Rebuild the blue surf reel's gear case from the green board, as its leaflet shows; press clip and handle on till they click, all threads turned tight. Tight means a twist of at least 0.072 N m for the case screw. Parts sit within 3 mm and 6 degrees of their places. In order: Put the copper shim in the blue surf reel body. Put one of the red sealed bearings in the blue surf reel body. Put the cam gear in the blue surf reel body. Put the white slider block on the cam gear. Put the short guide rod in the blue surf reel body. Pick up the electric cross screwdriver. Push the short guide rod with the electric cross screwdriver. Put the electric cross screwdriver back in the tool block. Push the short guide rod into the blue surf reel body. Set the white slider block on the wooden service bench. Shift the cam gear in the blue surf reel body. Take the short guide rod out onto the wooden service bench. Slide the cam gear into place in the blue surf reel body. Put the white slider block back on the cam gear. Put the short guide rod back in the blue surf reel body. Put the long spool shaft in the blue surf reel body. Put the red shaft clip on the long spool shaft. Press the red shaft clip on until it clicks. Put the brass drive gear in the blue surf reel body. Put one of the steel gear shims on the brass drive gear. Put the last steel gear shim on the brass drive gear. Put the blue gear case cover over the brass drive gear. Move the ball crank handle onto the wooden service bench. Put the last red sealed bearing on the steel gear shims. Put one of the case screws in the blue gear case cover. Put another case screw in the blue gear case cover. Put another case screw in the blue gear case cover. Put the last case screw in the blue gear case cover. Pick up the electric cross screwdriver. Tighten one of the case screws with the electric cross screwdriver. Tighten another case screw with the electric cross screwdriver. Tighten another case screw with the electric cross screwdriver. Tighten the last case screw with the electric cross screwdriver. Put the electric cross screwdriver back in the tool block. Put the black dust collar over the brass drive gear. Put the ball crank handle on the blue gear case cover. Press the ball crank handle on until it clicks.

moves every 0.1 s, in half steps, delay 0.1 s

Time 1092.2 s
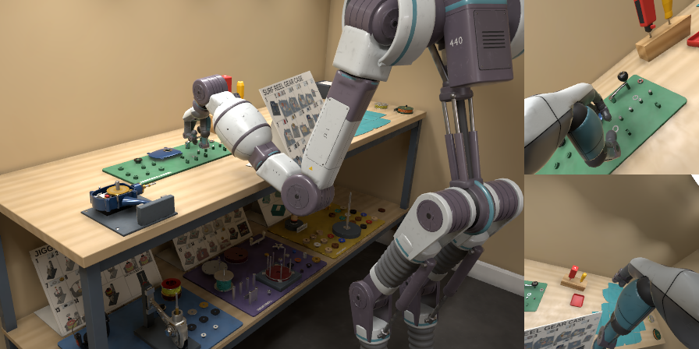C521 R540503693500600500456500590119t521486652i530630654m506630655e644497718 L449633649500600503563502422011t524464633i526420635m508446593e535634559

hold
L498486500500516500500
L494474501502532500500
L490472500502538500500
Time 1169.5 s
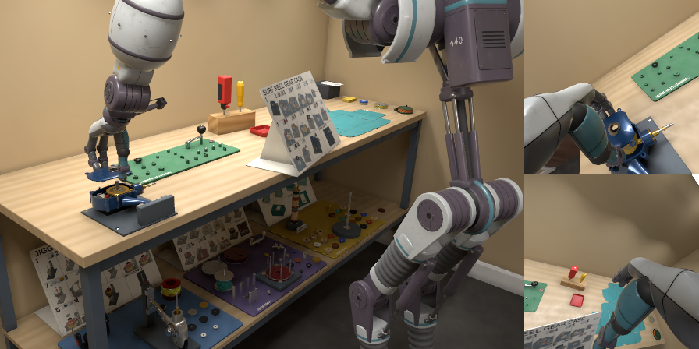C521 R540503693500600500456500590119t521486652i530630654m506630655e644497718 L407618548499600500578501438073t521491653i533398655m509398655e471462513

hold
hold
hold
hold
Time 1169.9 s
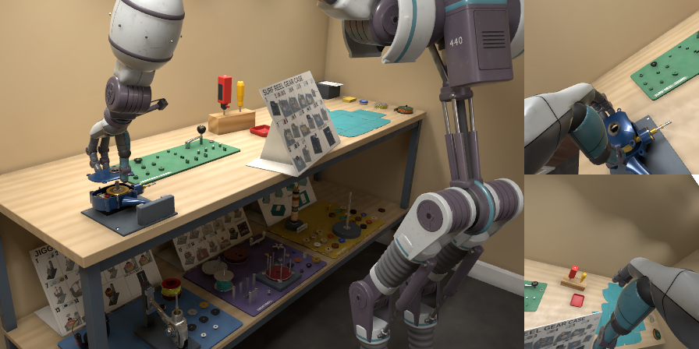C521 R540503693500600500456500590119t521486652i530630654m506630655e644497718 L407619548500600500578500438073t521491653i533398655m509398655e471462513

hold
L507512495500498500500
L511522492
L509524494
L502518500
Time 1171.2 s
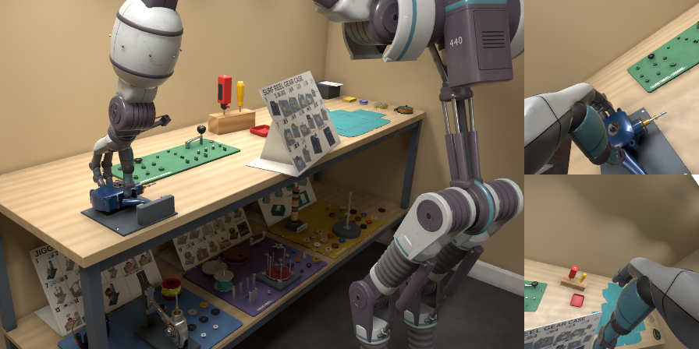C521 R540503693500600500456500590119t521486652i530630654m506630655e644497718 L409629547500600500579500439073t521491653i533397655m509398655e467469514

hold
L500502500t501489500i500506500m499506499
Lt500496500i500502500m500502500
Lt500501500i500499500m500499500
hold
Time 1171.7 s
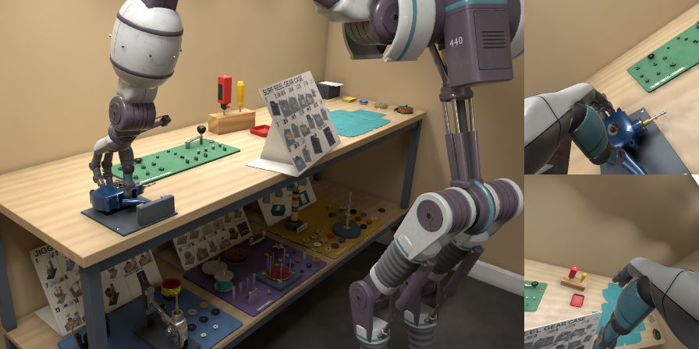C521 R540503693500600500456500590119t521486652i530630654m506630655e644497718 L409629547500600500579500439074t521492653i534397655m509397655e466470514

Lt500501500i500499500m500499500
Lt500501500i500499500m500499500
Lt500503500i500497500m500497500
Lt500506500i500492500m500491500
hold
Lt500502500
hold
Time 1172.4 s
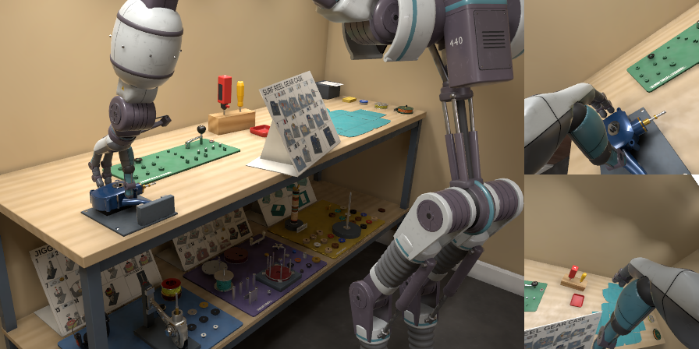C521 R540503693500600500456500590119t521486652i530630654m506630655e644497718 L409629547500600500579500439088t521497653i534389655m509389655e466470514

L500494500
L500486500
L500476500
L500466500
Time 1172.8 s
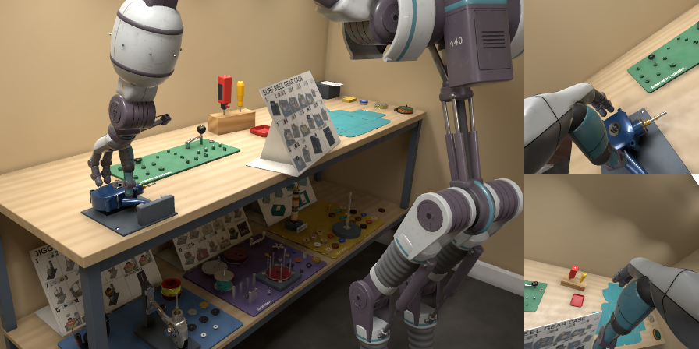C521 R540503693500600500456500590119t521486652i530630654m506630655e644497718 L409627547500600500579500439090t521497653i534388655m509387655e467468514

L500452500
L502448498
L500462500
L500484500
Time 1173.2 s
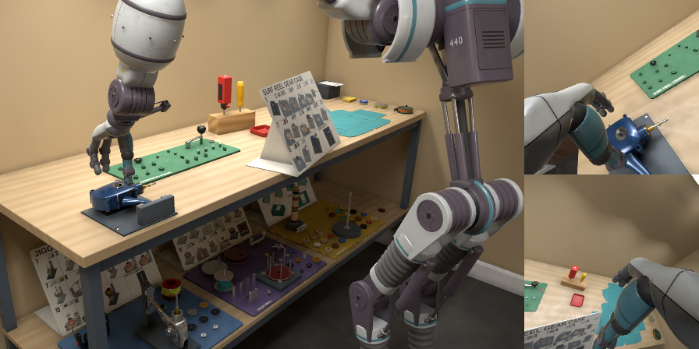C521 R540503693500600500456500590119t521486652i530630654m506630655e644497718 L409618547500600500579500439090t521497653i534388655m509387655e471461514

hold
hold
hold
hold
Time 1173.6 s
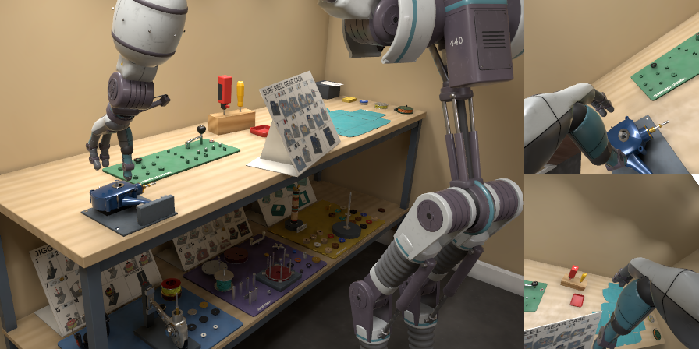C521 R540503693500600500456500590119t521486652i530630654m506630655e644497718 L409616547500600500579500439090t521497653i534388655m509387655e472459513

hold
Lt500501500i498497500m499507498
Lt500507500i495491500m498528489
Lt500512500i492486499m498553463
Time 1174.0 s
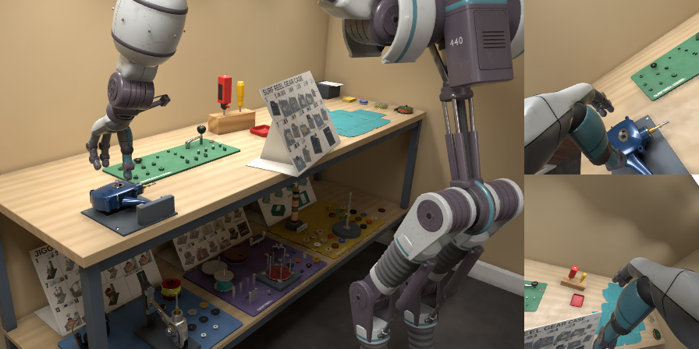C521 R540503693500600500456500590119t521486652i530630654m506630655e644497718 L409616547500600500579500439090t521497653i533387655m509388654e472459513

Lt500514499i492490499m500549446
Lt500510499i492492498
hold
Lm501503491
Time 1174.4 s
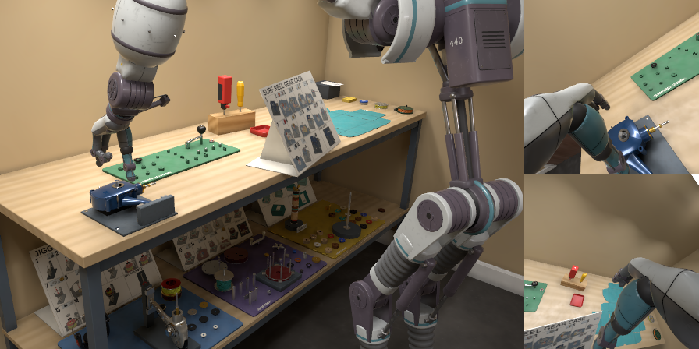C521 R540503693500600500456500590119t521486652i530630654m506630655e644497718 L409616547500600500579500439083t521512652i524373654m508444603e472459513

Li500499500m500500494
hold
L498498502t500494502i500502501
L490490512t500491501i500504501
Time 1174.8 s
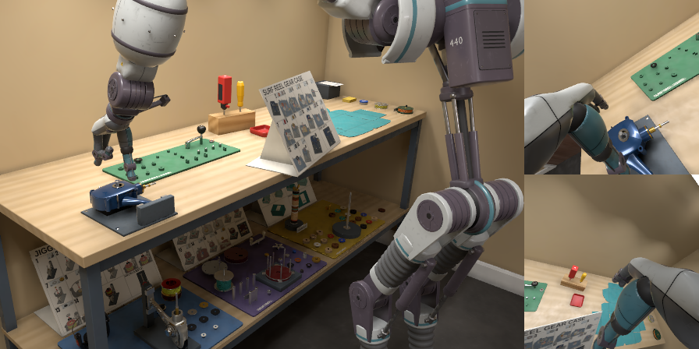C521 R540503693500600500456500590119t521486652i530630654m506630655e644497718 L409616547500600500579500439085t521514652i522371653m508446593e472459513

L483480526500502500500t500488501i499507501
L485474550500506500500t500488500i500509501
L491474571500510500500t500489500i500510501
L499480588500514500500t500489500i500510500
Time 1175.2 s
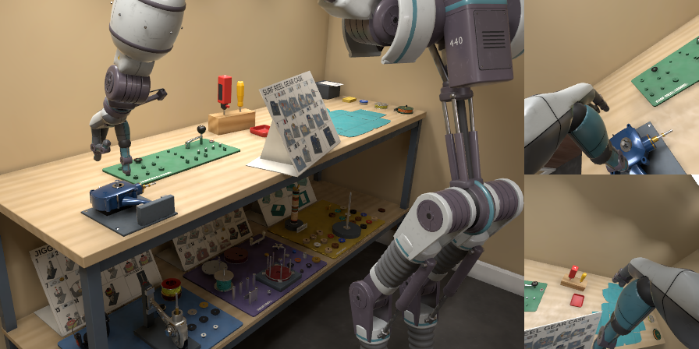C521 R540503693500600500456500590119t521486652i530630654m506630655e644497718 L406613552500600500578500437069t521501653i521379654m508445593e473458513

L507484599500518498500t500490499i500511500
L514488605502520498500t501490494i500511499
L519490608502522500500t502489487i500511494
L522496606502524500500t502490483i501510488
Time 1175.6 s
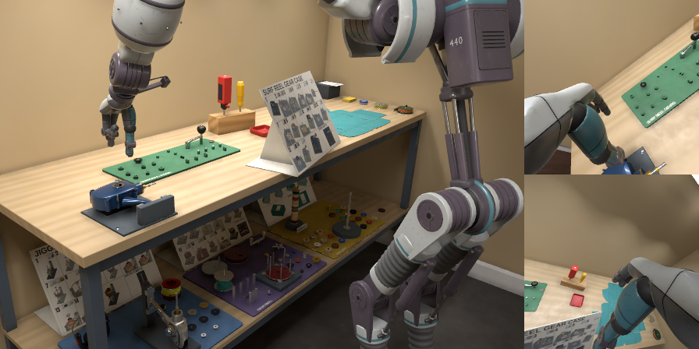C521 R540503693500600500456500590119t521486652i530630654m506630655e644497718 L407609573501600500569499428049t522488652i521392654m508445593e472459515

L524498603502524500500i502510484e486566448
L525500599504526499500t501494491i503509486e484590430
L524500595504528499500t500492496i502509492e481598443
L526502595504530497500t500490498i501509497e477600464
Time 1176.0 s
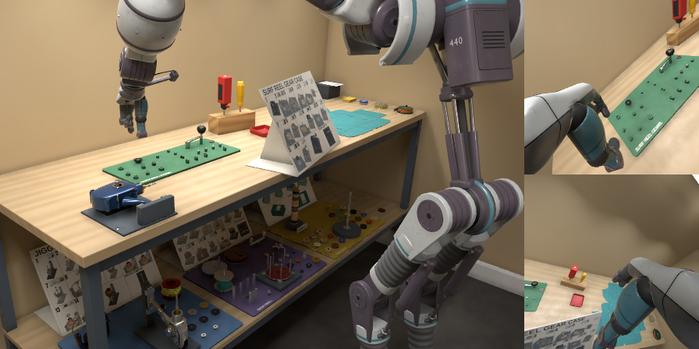C521 R540503693500600500456500590119t521486652i530630654m506630655e644497718 L412608595501600500555500416031t524477635i524407638m508445593e468471508

L528506594502530498500t500491500i501506500e474600483
L528506592502530498500i500505500
L527504587502532498500t500499500i500504500
L526506585502534498500
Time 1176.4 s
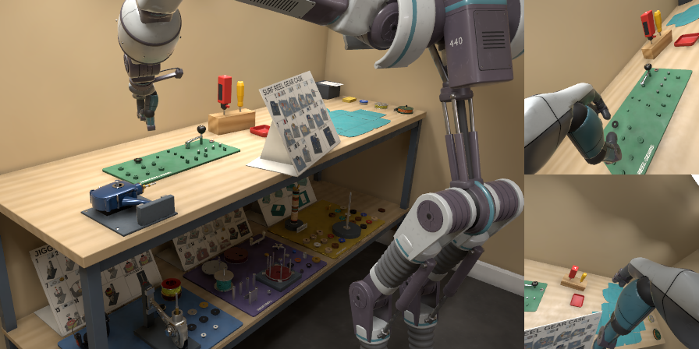C521 R540503693500600500456500590119t521486652i530630654m506630655e644497718 L418609616503600501534500406016t524467634i525416635m508445593e463493504

L526508583502536498500t500500499i500502500
L527510576502534498500t500502500
L524510571502532498500t501498499i501504499m500500498
L523508567502532498500t500499500i500501500m501500500
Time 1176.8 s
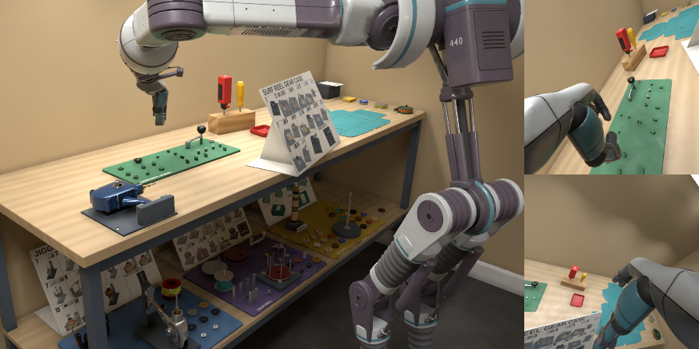C521 R540503692500600500456500590119t521486652i530630654m506630655e644497718 L424610633505600501508500400014t524467633i526418635m508445593e458516508

L525510566500534498500i500502499
L525510565500536498500t500499500i500498500m500500501
L524512563500536498500t500499500
L523512559500534498500
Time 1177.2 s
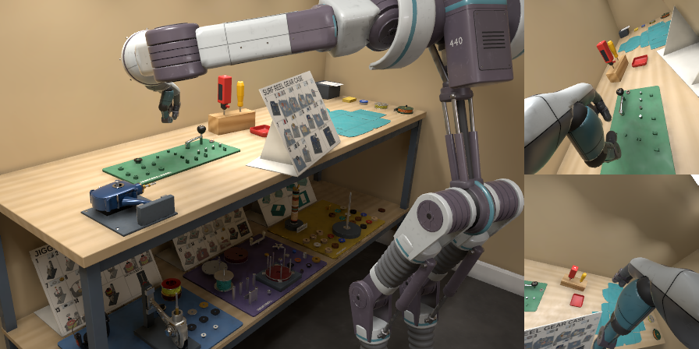C521 R540503693500600500456500590119t521486652i530630654m506630655e644497718 L429612648507600500482501402012t524465633i526420635m509445593e456540519

L523512557498534498500
L520512553498534498500
L522512549498532498500
L514508532500522498500
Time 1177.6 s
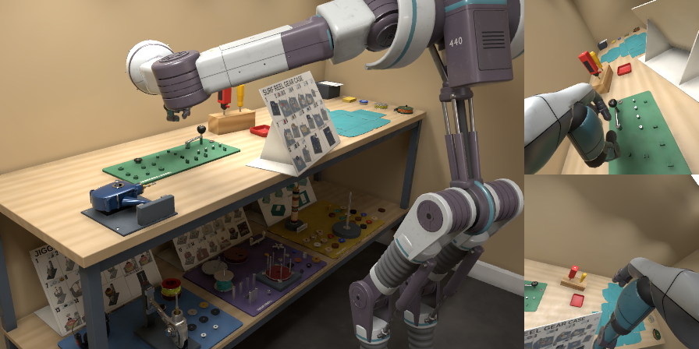C521 R540503693500600500456500590119t521486652i530630654m506630655e644497718 L434615660508600498457501410012t524465633i526419635m508445593e456556536

hold
L500498500
hold
hold
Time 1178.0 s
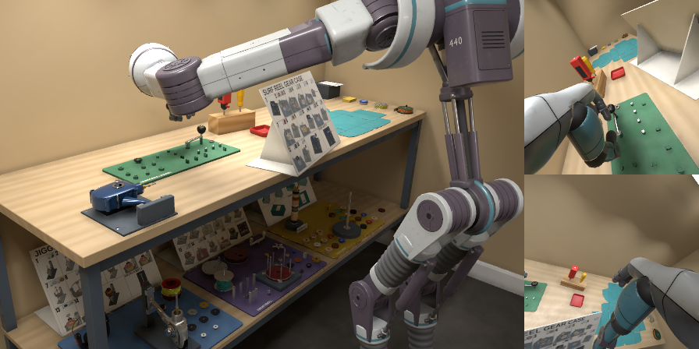C521 R540503693500600500456500590119t521486652i530630654m506630655e644497718 L436615664509600497448502415012t524465633i526419635m508445593e456560542

hold
hold
L498502500
hold
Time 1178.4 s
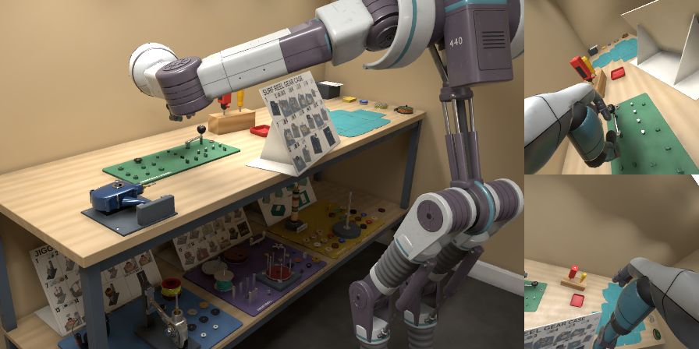C521 R540503693500600500456500590119t521486652i530630654m506630655e644497718 L436615664509600497448502414012t524465633i526419635m508445593e456560542

L500500500
hold
hold
L507506517498514500500
L517510535498526498500
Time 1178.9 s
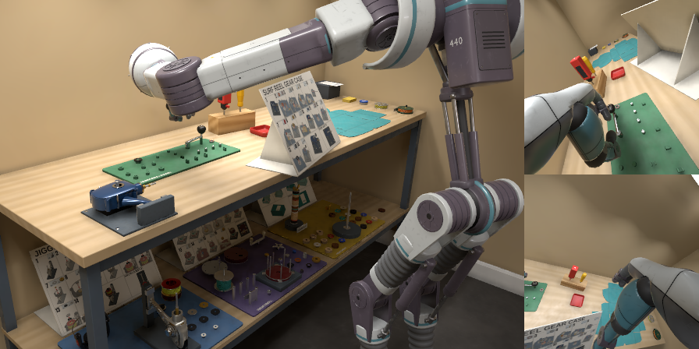C521 R540503693500600500456500590119t521486652i530630654m506630655e644497718 L436616664509600497448502414012t524465633i526419635m508445593e456560542

L521514547498534498500
L521514547498536498500
L523514546498538498500
L522512543498538498500
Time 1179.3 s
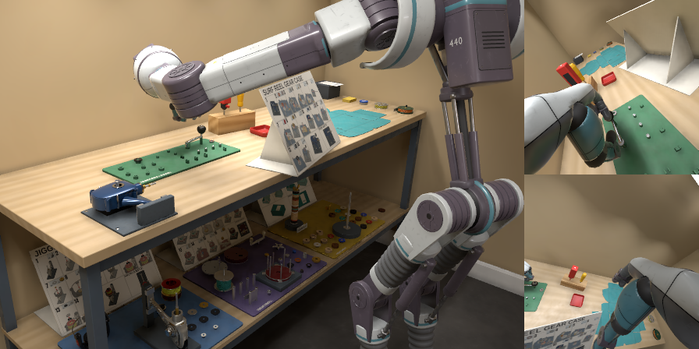C521 R540503693500600500456500590119t521486652i530630654m506630655e644497718 L440618673509599494430502429012t524465633i526419635m508445593e458565558

L522512539498536498500
L521514535498534500500
L521516535498536500500
L521516535496536499500
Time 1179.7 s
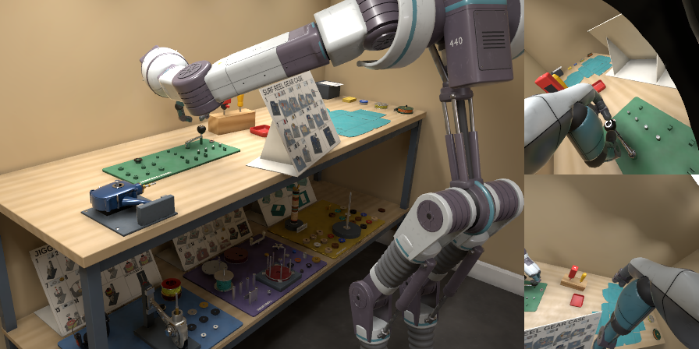C521 R540503693500600500456500590119t521486652i530630654m506630655e644497718 L444621681508599491413502450012t524465633i526419635m508445593e461568576

L520514531496534499500
L517514527496534501500
L519516525498534500500
L521518524498534500500
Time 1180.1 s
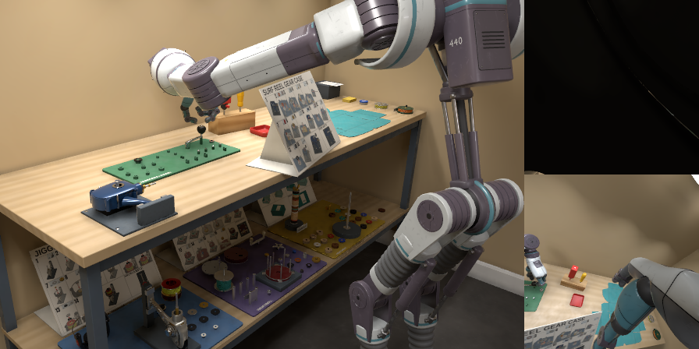C521 R540503693500600500456500590119t521486652i530630654m506630655e644497718 L448624687506599487403503474012t524465633i526419635m508445593e465567593

L521520523496536501500
L521520523496538503500
L522522518496536503500
L521526512496532501500t500501501
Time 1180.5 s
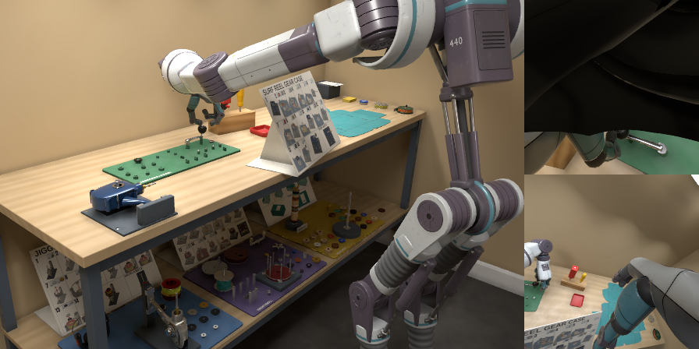C521 R540503693500600500456500590119t521486652i530630654m506630655e644497718 L452628692503599485400503501012t524464632i526419635m508445593e471566607

L520526510498532500500
L520524506498532500500
L517520503498524502500e515494524
L508512500498514502500e506494511
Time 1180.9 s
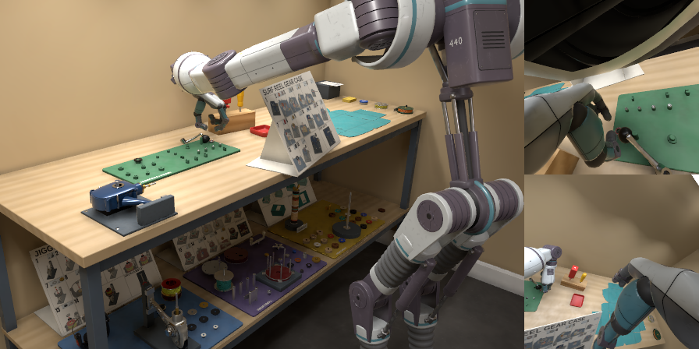C521 R540503693500600500456500590119t521486652i530630654m506630655e644497718 L457633694499599483403503526012t524465633i526419635m508445593e476566616

L504504499
L502506498
L498500500500500500500
hold
